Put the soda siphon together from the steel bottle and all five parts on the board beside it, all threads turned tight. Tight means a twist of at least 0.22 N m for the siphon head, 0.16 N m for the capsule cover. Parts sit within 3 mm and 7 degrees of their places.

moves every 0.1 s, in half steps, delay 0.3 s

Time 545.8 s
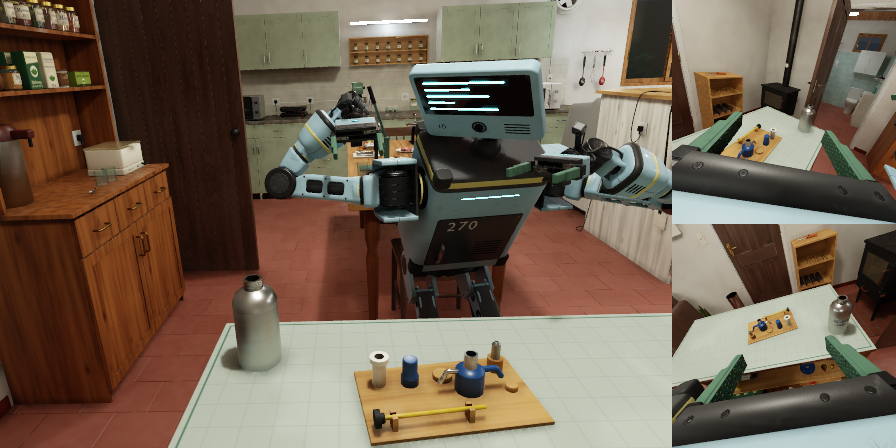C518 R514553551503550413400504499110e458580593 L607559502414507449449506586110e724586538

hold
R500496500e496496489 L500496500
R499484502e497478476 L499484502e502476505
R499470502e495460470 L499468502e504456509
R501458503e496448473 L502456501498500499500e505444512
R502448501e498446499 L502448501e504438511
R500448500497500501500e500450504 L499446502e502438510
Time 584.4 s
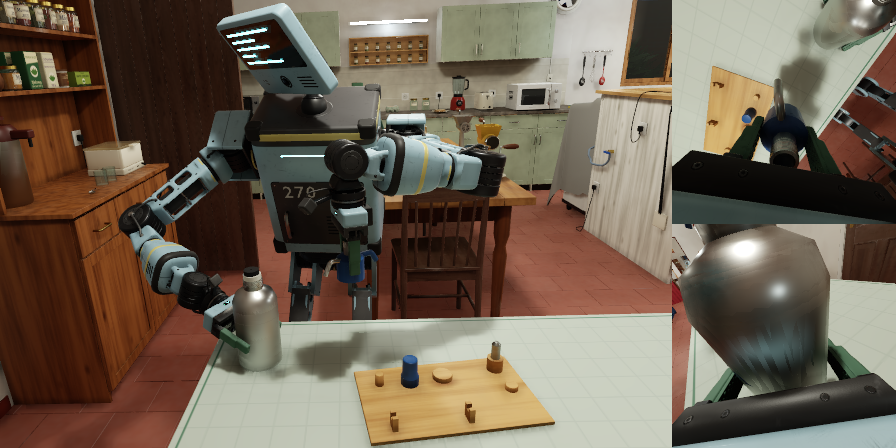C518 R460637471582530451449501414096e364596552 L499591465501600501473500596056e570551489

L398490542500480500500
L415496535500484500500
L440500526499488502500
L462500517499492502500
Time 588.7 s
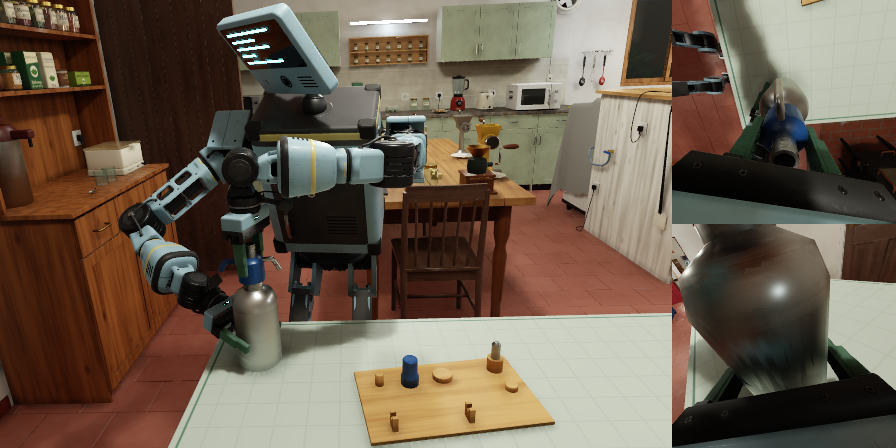C518 R460637471582530451449501414096e364596552 L453597472499600501467501406056e528547489

hold
R500500500 L500500500
hold
hold
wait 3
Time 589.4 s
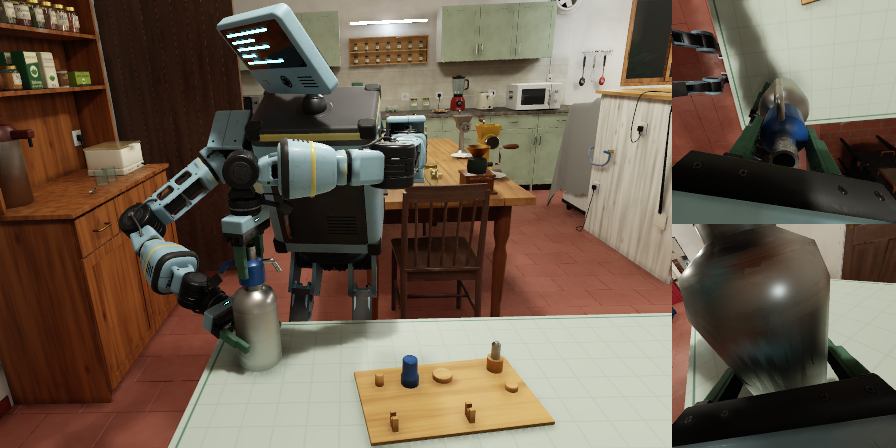C518 R460637471582530451449502414096e364596552 L453598472499600501467500406056e529547489

L500500500500524500500
L500500500502550501500
L500500500502578501500
L500500500501600503500
L499500502501612503500
L500500500501614503500
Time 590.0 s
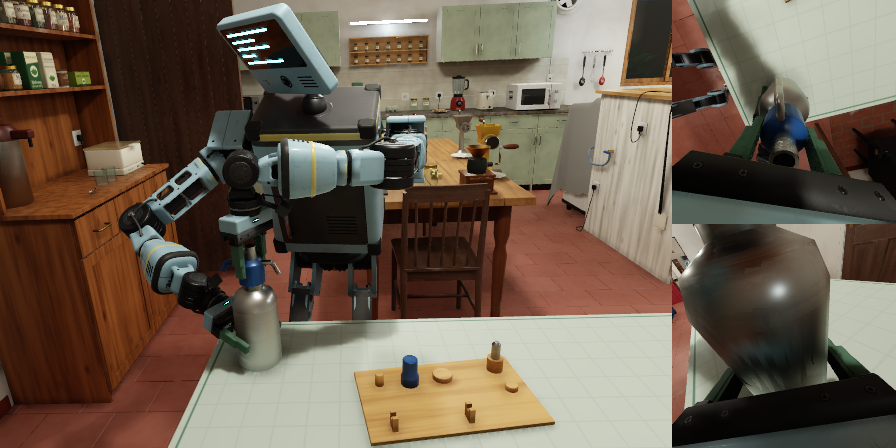C518 R460637471582530451449502414096e364596552 L453598472499600501445500417056e529548489

L500500500501612503500
L502500501501612503500
L502500501501612503500
L502500501501612503500
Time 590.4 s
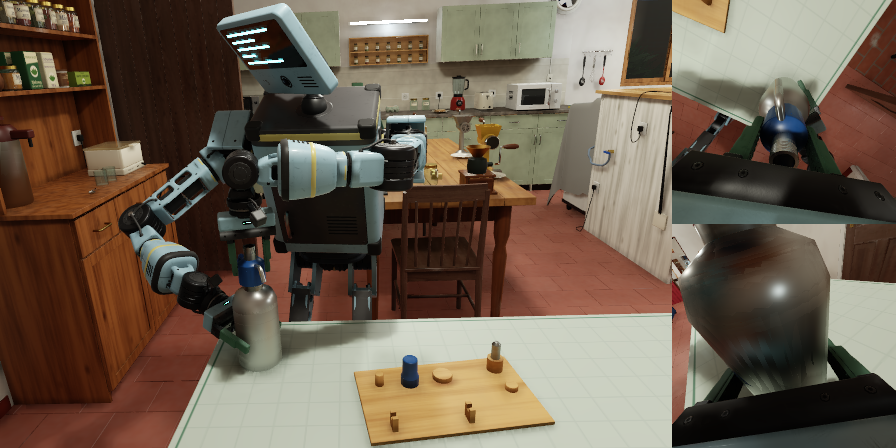C518 R460637471582530452449502414096e364596552 L453598472499600502401499485056e528548489

L500500500503612504500
L500502500503614504500
L500502500503614504500
L502502501503612504500
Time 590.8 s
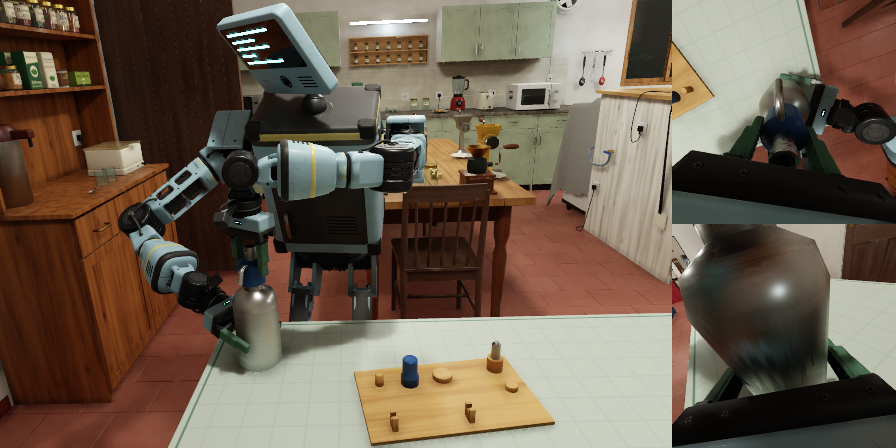C518 R460637471582530452449501414096e363595552 L453598472500600502430499571056e528549489

L502502501503612504500
L500502500504612502500
L500502500504612502500
L500502500504614502500
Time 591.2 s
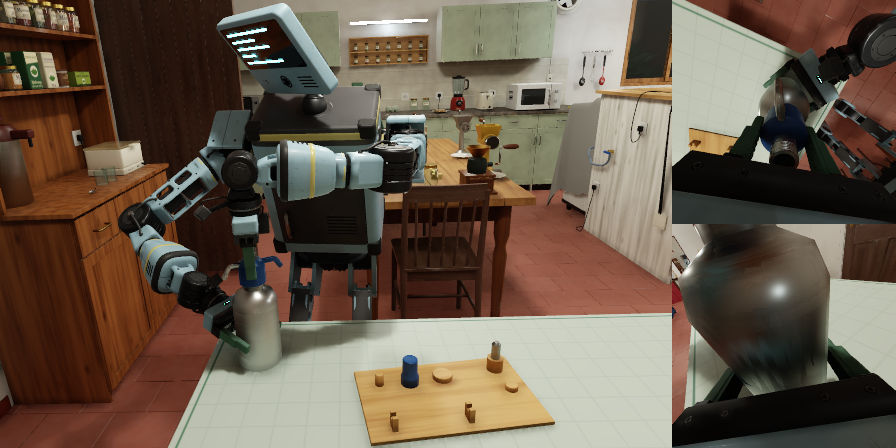C518 R460637471582530451449501414096e364595552 L453598472500600501496499600056e528549489

L501502498502614501500
L501502498502612501500
L501502498500612500500
L501502498500612500500
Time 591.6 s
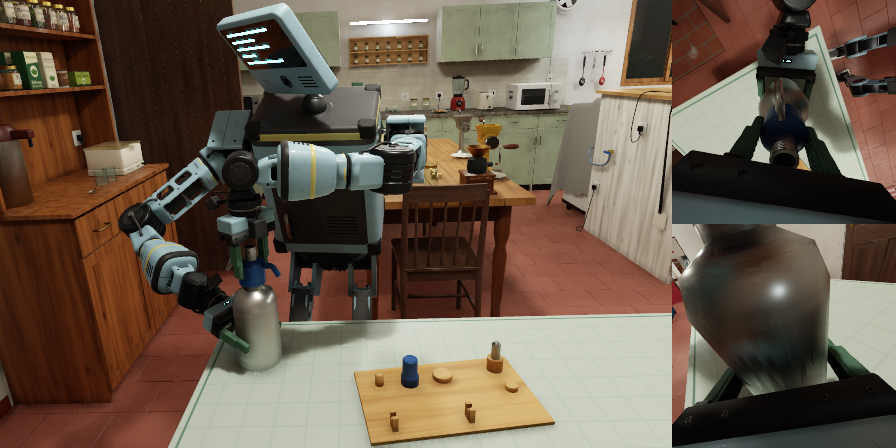C518 R460637471582530451449501414096e364596552 L453598472500600501579500561056e528550489

L501502498500612500500
L499502497499612502500
L499502497499612502500
L498502499499608502500
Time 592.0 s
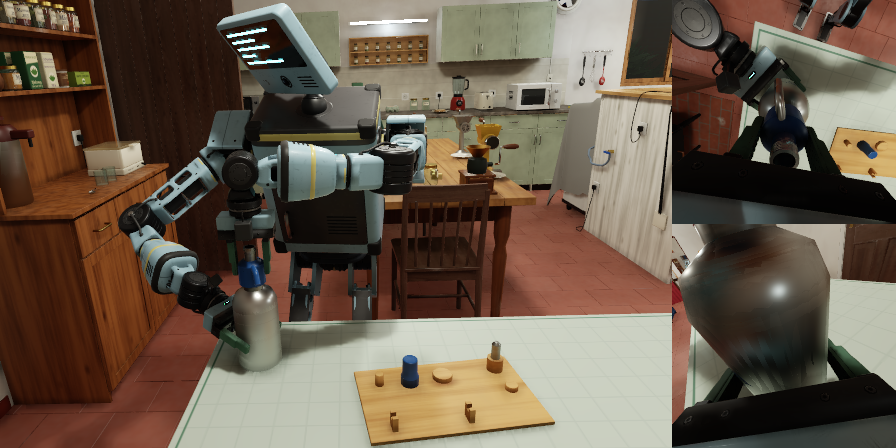C518 R460637471582530451449501414096e364596552 L453599472500600501600500491056e528550489

L498502499499590502500
L498502499501566503500
L498502499501534503500
L500502500501510503500
